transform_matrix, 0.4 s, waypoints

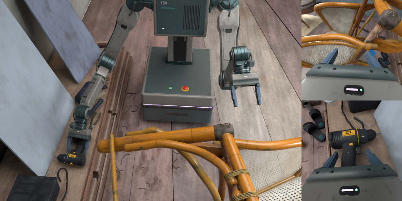R 671 -517 33, 67 -10 -73, -14 -99 0, 88. L 711 296 492, 80 17 -58, 21 -98 0, 88. Camera 1729 26 1475, -71 -9 -70, -10 99 -3
right matrix: 0.728 -0.136 0.672 0.671 -0.097 -0.991 -0.095 -0.517 0.678 0.004 -0.735 0.033; gripper: 0.088
left matrix: 0.562 0.208 0.801 0.711 0.123 -0.978 0.168 0.296 0.818 0.004 -0.575 0.492; gripper: 0.088

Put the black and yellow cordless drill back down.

right matrix: 0.722 -0.138 0.678 0.638 -0.095 -0.990 -0.100 -0.513 0.685 0.008 -0.729 0.105
left matrix: 0.563 0.203 0.801 0.712 0.114 -0.979 0.168 0.296 0.818 -0.003 -0.575 0.492
